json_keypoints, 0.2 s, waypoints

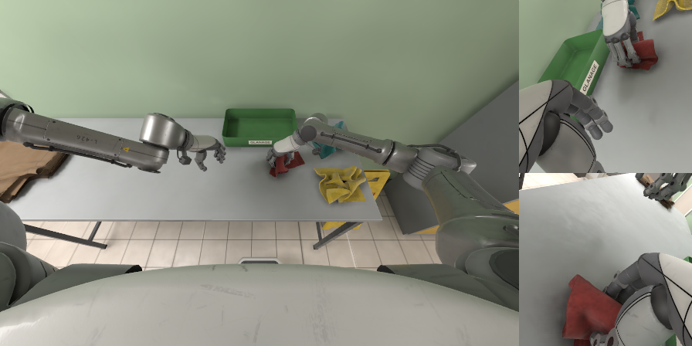R 575 -92 823, 0 0 -100, -7 100 0, 27, tips 16 33 132, 24 75 134, 6 77 134, -11 76 132. L 501 176 929, -6 6 -100, -70 71 9, 50, tips 13 -18 134, 25 -84 135, 7 -84 135, -12 -84 132. Base. Head 0 57. Camera 125 1 1454, 54 0 -84, 0 -100 0
{"right": {"points": [575.5, -91.8, 942.7, 577.1, -115.1, 822.7, 573.8, -68.2, 822.7], "thumb": [15.9, 32.9, 132.0], "index": [24.5, 74.9, 134.3], "middle": [6.3, 77.5, 134.2], "ring": [-11.3, 76.0, 131.7]}, "left": {"points": [508.7, 168.1, 1048.5, 476.7, 200.2, 932.0, 525.7, 150.9, 925.9], "thumb": [13.3, -17.9, 133.6], "index": [24.5, -83.8, 135.2], "middle": [6.5, -84.0, 135.3], "ring": [-11.6, -84.5, 131.6]}, "base": [0.0, 0.0, 0.000], "head": [0.001, 0.999]}

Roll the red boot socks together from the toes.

{"right": {"points": [575.4, -95.4, 942.2, 576.9, -118.3, 822.2, 573.7, -72.4, 822.2], "thumb": [14.8, 31.8, 132.5], "index": [24.7, 73.1, 133.9], "middle": [6.3, 76.1, 134.3], "ring": [-11.3, 73.4, 131.7]}, "left": {"points": [508.6, 167.4, 1048.6, 477.1, 199.1, 932.1, 525.2, 150.7, 926.0], "thumb": [12.8, -18.0, 133.5], "index": [24.5, -83.1, 135.3], "middle": [6.6, -84.2, 134.9]}, "base": [0.0, -0.3, 0.000], "head": [0.002, 0.998]}
